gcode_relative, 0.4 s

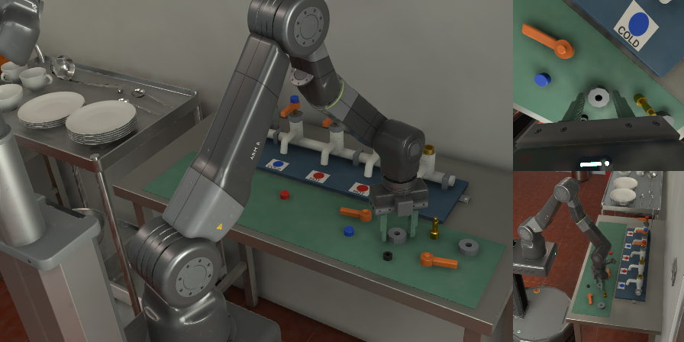R 512 -203 18, 0 0 -100, 66 -75 0, 52. Base. Camera -482 -611 894, 66 51 -55, 56 -82 -9

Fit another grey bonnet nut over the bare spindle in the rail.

G91 G1 X-0.6 Y-0.5 Z-1.5 A0.0 B0.0 C0.0 S29.7
